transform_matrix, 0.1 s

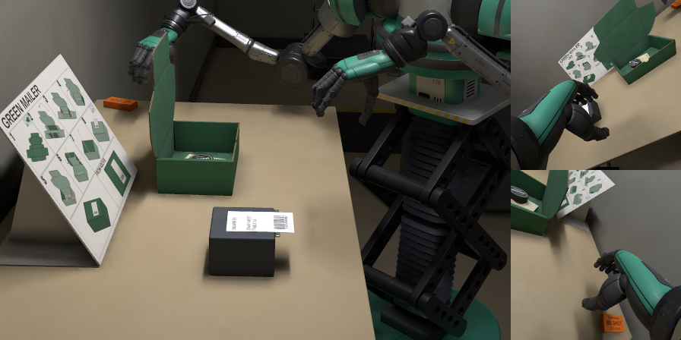R 389 -599 892, 21 4 -98, 96 18 22, 71, tips 15 4 125, 21 90 126, 4 90 125, -12 91 122, -28 92 108. L 468 103 1002, 15 -15 -98, -69 70 -21, 67, tips 15 -6 124, 21 -87 126, 4 -87 126, -13 -88 122, -27 -90 109. Base. Camera 1500 977 1446, -63 -67 -39, -74 68 2
right matrix: -0.183 0.960 0.214 0.389 0.983 0.179 0.040 -0.599 0.001 0.217 -0.976 0.892; gripper: 0.071; thumb: 0.015 0.004 0.125; index: 0.021 0.090 0.126; middle: 0.004 0.090 0.125; ring: -0.012 0.091 0.122; little: -0.028 0.092 0.108
left matrix: -0.711 -0.687 0.149 0.468 -0.703 0.695 -0.149 0.103 -0.001 -0.211 -0.977 1.002; gripper: 0.067; thumb: 0.015 -0.006 0.124; index: 0.021 -0.087 0.126; middle: 0.004 -0.087 0.126; ring: -0.013 -0.088 0.122; little: -0.027 -0.090 0.109
base: 0.000 0.000 0.000

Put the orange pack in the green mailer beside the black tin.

right matrix: -0.218 0.953 0.210 0.393 0.974 0.226 -0.019 -0.616 -0.065 0.201 -0.978 0.869; little: -0.028 0.092 0.109
left matrix: -0.711 -0.687 0.149 0.468 -0.703 0.695 -0.149 0.103 -0.001 -0.211 -0.977 1.001; gripper: 0.066; ring: -0.013 -0.087 0.122
